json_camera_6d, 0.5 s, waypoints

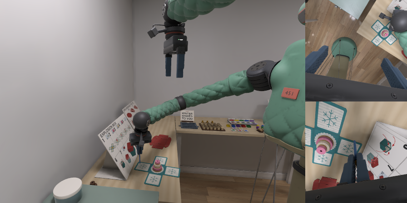R -73 281 839, -9 90 43, -94 8 -34, 5. L 76 -102 548, 0 98 20, -21 -20 96, 110. Base. Camera 1457, 0 -98 -20
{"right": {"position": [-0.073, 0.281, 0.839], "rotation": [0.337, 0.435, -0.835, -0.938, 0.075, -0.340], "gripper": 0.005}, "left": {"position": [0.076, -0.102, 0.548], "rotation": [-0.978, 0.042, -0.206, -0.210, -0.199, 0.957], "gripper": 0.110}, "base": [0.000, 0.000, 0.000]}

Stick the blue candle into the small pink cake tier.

{"right": {"position": [0.030, 0.280, 0.907], "rotation": [-0.111, 0.454, -0.884, -0.993, -0.024, 0.112], "gripper": 0.005}, "left": {"position": [0.076, -0.101, 0.548], "rotation": [-0.978, 0.042, -0.206, -0.210, -0.198, 0.957], "gripper": 0.110}, "base": [0.000, 0.000, 0.000]}
